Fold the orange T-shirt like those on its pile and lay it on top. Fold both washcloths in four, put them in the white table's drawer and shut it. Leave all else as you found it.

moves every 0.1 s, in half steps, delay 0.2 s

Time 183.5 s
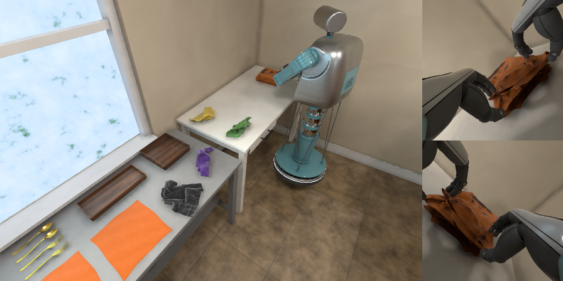C540 R669714755463590523423457548043t515518624i521576625m504576625e767683696 L648714724470590532561544434043t515482624i521424625m504424625e623675642

R511498491t500499500i500501500m500501500 L511498491t500502500i500499500m500499500
R507494493499500499500m500501500 L508494494499502499500
R506490494498502496500t500498500i500501500m500501500 L506492494496502496500i500499500m500499500
R503486494494502492500i500501500m500501500 L503486494493504493500i500499500
R503480494491502489500i500502500m500501500 L503480494490506490500t501501500i500498500m500499500
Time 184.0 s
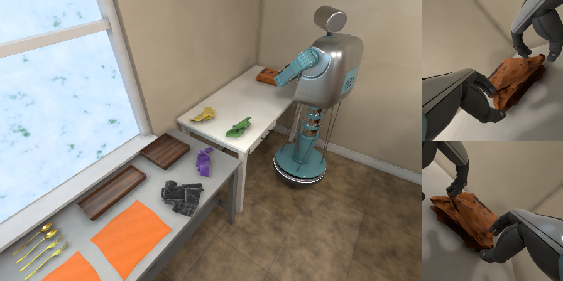C540 R672713753464591523423458548045t515517624i521577625m504577625e770681694 L651713721471590532561543433045t515484624i521423625m504423625e625677641

R501476496493502487500i500501500m500501500 L503476497487508490500m500499500
R500474497491502486500t500499500i500501500m500502500 L500474497487508490500t500502500m500498500
R500474497491502486500m500501500 L499474499488506489500m500499500e482484510
R499474499491502486500t500498500i500502500m500501500e481498526 L497476500488504489500t500502500i500499500m500499500e481480515
R496476504493502487500m500501500 L492476500488502492500m500499500e482478516
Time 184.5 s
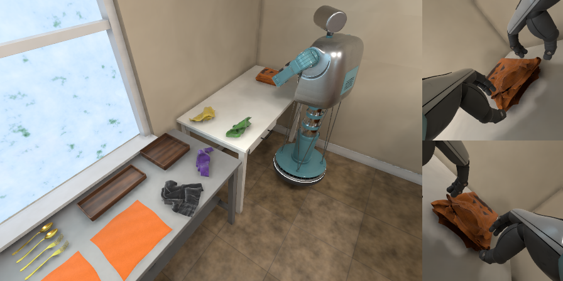C540 R673708751475595516420470552049t515515624i521579625m504579625e769681698 L652707720481595524560530426049t515485624i521421625m504421625e621676641

R492474509491500489500 L487474502488500492500i500498500e481476515
R486474514491500489500m500501500 L479474505488500492500t500501500m500499500e474470516
R482472519493500487500t501498500i500501500m500502500 L470472508488500492500t500502500i500498500m500498500e466464515
R479472525493500487500 L462472508487500490500e461460512
R477470527491500486500i500502500 L458470510488500489500t500502500e459456511
